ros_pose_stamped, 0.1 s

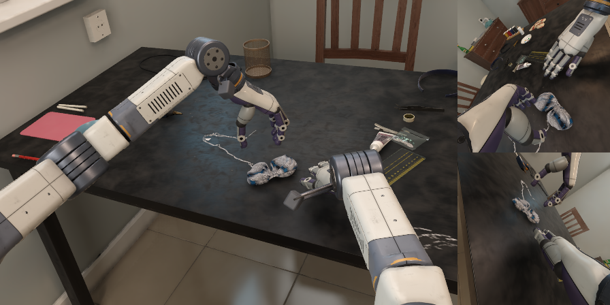R 719 96 751, 24 -1 -97, 50 86 12, 30, tips 55 104 75, 27 144 97, 4 154 102, -18 145 97, -40 122 87. L 721 300 827, -7 5 -100, -85 52 9, 59, tips 15 -10 125, 21 -84 126, 4 -84 125, -13 -84 121, -27 -87 109. Base. Camera 148 -318 1371, 51 65 -56, 74 -67 -11
right_pose: {position: {x: 0.7191, y: 0.0956, z: 0.7509}, orientation: {x: 0.265, y: 0.957, z: 0.029, w: 0.117}}
right_gripper: {position: 0.0299}
right_thumb: {thumb_x: 0.0553, thumb_y: 0.1039, thumb_z: 0.0747}
right_index: {index_x: 0.0269, index_y: 0.1437, index_z: 0.0965}
right_middle: {middle_x: 0.0040, middle_y: 0.1539, middle_z: 0.1018}
right_ring: {ring_x: -0.0178, ring_y: 0.1445, ring_z: 0.0974}
right_little: {little_x: -0.0398, little_y: 0.1216, little_z: 0.0870}
left_pose: {position: {x: 0.7213, y: 0.3004, z: 0.8267}, orientation: {x: 0.486, y: -0.873, z: -0.038, w: 0.021}}
left_gripper: {position: 0.0588}
left_thumb: {thumb_x: 0.0149, thumb_y: -0.0099, thumb_z: 0.1246}
left_index: {index_x: 0.0209, index_y: -0.0840, index_z: 0.1256}
left_middle: {middle_x: 0.0043, middle_y: -0.0835, middle_z: 0.1251}
left_ring: {ring_x: -0.0127, ring_y: -0.0843, ring_z: 0.1214}
left_little: {little_x: -0.0274, little_y: -0.0866, little_z: 0.1093}
base: {forward: 0.0000, left: 0.0000, turn_left: 0.000}

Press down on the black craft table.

right_pose: {position: {x: 0.6916, y: 0.1037, z: 0.7469}, orientation: {x: 0.299, y: 0.946, z: 0.032, w: 0.121}}
right_gripper: {position: 0.0295}
right_thumb: {thumb_x: 0.0554, thumb_y: 0.1043, thumb_z: 0.0750}
right_index: {index_x: 0.0270, index_y: 0.1431, index_z: 0.0972}
right_middle: {middle_x: 0.0041, middle_y: 0.1539, middle_z: 0.1018}
right_ring: {ring_x: -0.0178, ring_y: 0.1445, ring_z: 0.0973}
right_little: {little_x: -0.0403, little_y: 0.1238, little_z: 0.0839}
left_pose: {position: {x: 0.7194, y: 0.3169, z: 0.8327}, orientation: {x: 0.539, y: -0.841, z: -0.052, w: 0.021}}
left_gripper: {position: 0.0590}
left_thumb: {thumb_x: 0.0150, thumb_y: -0.0106, thumb_z: 0.1246}
left_index: {index_x: 0.0209, index_y: -0.0845, index_z: 0.1256}
left_middle: {middle_x: 0.0043, middle_y: -0.0832, middle_z: 0.1251}
left_ring: {ring_x: -0.0126, ring_y: -0.0838, ring_z: 0.1214}
left_little: {little_x: -0.0273, little_y: -0.0862, little_z: 0.1093}
base: {forward: 0.0001, left: -0.0001, turn_left: 0.000}
